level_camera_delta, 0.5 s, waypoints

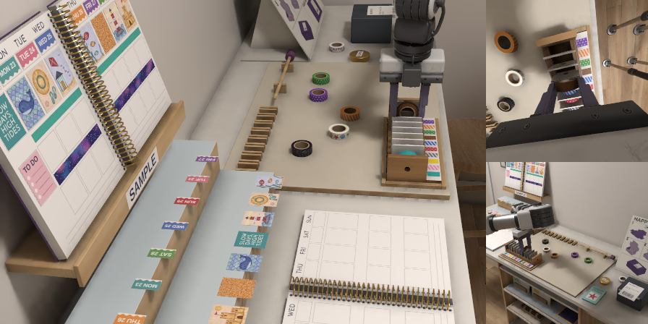R 274 559 1031, 1 100 9, 98 0 -21, 41. Camera 647, -4 53 84, 100 8 0

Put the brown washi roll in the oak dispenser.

R500503501493500501498
